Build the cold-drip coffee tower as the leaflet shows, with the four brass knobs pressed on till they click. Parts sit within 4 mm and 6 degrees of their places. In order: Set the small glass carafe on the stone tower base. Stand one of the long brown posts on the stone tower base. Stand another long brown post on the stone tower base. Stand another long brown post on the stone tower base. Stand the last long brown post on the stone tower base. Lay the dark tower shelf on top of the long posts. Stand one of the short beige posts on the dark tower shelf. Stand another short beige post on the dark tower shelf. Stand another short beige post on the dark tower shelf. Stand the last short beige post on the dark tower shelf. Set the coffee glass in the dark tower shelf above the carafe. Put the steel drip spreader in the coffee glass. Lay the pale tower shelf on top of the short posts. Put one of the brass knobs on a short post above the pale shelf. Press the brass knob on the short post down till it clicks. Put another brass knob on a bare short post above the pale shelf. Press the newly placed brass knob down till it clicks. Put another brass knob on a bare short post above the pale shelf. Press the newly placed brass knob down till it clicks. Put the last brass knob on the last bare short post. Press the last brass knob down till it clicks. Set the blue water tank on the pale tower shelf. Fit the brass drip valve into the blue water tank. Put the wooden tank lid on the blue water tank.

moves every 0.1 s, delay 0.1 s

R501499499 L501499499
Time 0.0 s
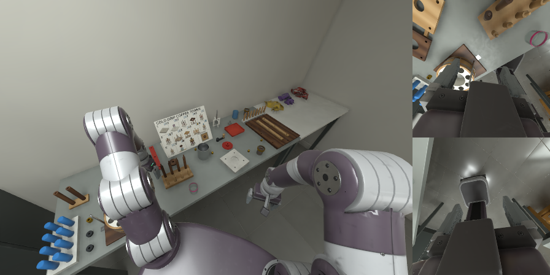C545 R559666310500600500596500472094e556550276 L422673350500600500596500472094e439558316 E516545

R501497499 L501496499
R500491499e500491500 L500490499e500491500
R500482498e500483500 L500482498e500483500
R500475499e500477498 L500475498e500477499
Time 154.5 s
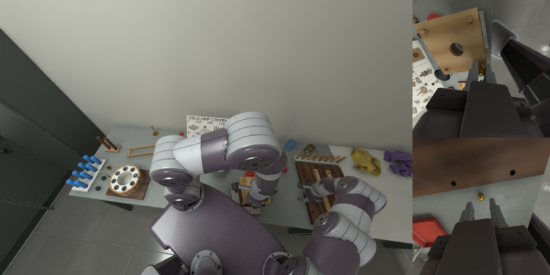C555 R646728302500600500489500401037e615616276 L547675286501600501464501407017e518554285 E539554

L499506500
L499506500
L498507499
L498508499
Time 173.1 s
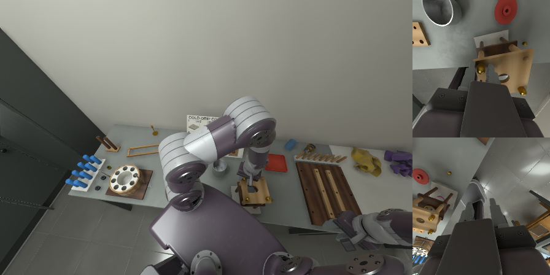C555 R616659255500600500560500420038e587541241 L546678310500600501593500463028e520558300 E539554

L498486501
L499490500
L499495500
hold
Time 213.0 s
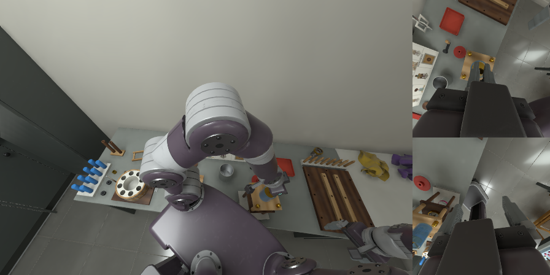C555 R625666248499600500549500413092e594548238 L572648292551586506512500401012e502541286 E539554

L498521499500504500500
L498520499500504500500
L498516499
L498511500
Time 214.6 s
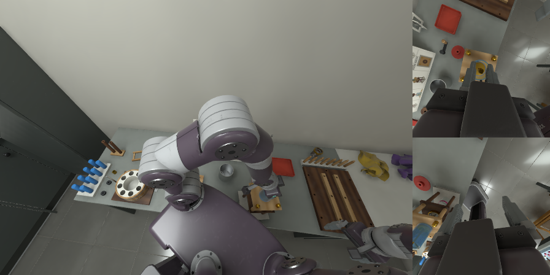C555 R625666248500600500549500413092e593549238 L572655292552586504507500400025e507547287 E539554

L487486513500495503507
L480497521499492505500
L473507528499488506506
L468516533498486507500
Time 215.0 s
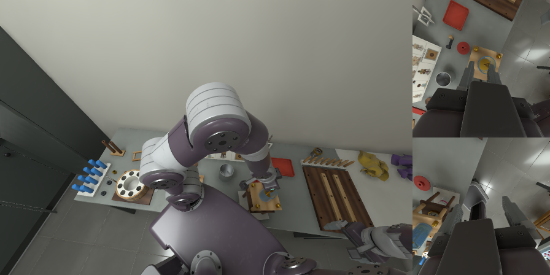C555 R625666248499600500548500413092e594549238 L566651299547588507515500401038e502542288 E539554

L465521535498485507507
L463525536498485508500
L463527536498484508505
L464528534498484507500
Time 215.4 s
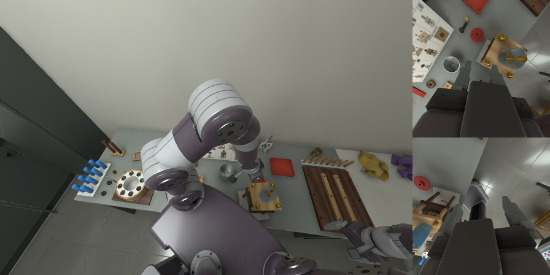C555 R625666248499600500548500413092e593549238 L552660312535593513536499407050e504544293 E539554

L465527532498484506505
L466527530497484506500
L467526528497483506505
L467526526497483506500
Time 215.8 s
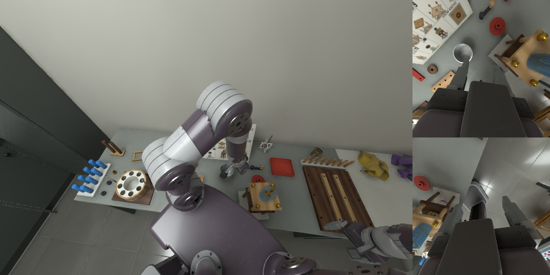C555 R625666248499600500549500413092e594549238 L539672323524596515556499417060e507550302 E539554

L468526524497483505505
L467527522497484504500
L466528522496485504505
L464530522496487505500
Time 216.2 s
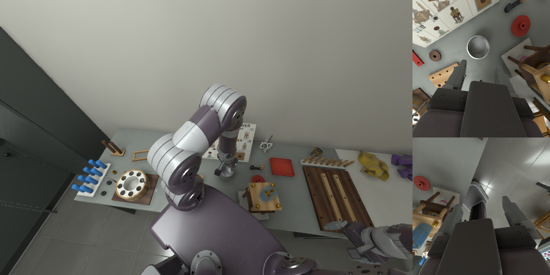C555 R625666248499600500549500413092e593549238 L526683333514598514574499432070e508558312 E539554

L462533522495490505506
L459535522495493505500
L457536521495495505503
L457536520495497505500
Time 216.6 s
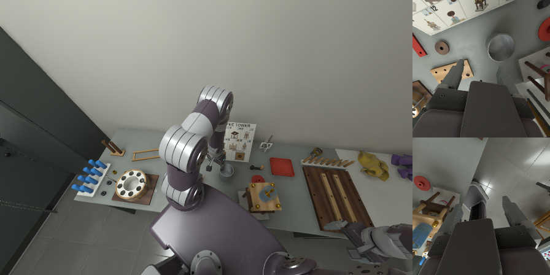C555 R625666248499600500549500413092e593549237 L511697341506600507582499442079e505569328 E539554

L457537519495498504500
L457537519496499503500
L457537519498500502500
L458536519
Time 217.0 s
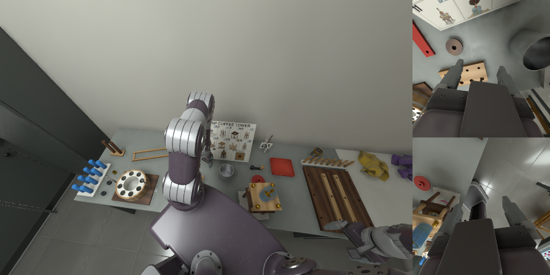C555 R625666248499600500549500413092e594549237 L494713349502600500583498445079e494585343 E539554

Re499500500 L460535518500501501500e466536526
L463533517501502501500e469534524
Re500500501 L469530515501503501500e474530510
L479522512e483523502
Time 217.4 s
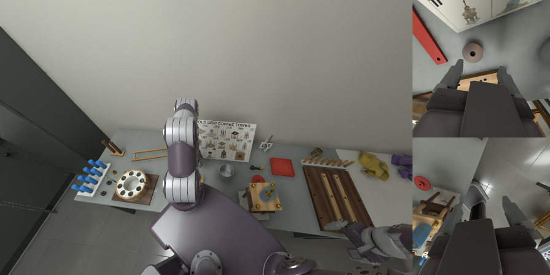C555 R625665248500600500549500413092e593549237 L478727355501600499582498443079e479599353 E539554

Re502499501 L488513508501502501500
R500501498500501500500 L495506503
hold
hold
